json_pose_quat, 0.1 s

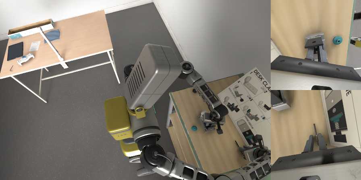R 572 -246 62, -2 42 -91, 100 4 0, 17. L 449 -69 60, 0 0 -100, -92 40 0, 14. Base. Camera 42 -331 1106, 0 52 -86, 97 -20 -11
{"right": {"position": [0.572, -0.246, 0.062], "rotation": [0.155, -0.675, -0.705, -0.151], "gripper": 0.017}, "left": {"position": [0.449, -0.069, 0.060], "rotation": [0.001, -0.548, 0.837, 0.001], "gripper": 0.014}, "base": [0.000, 0.000, 0.000]}

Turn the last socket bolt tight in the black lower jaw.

{"right": {"rotation": [0.156, -0.674, -0.706, -0.150]}, "left": {"rotation": [0.001, -0.749, 0.663, 0.001], "gripper": 0.024}, "base": [0.000, 0.000, 0.001]}
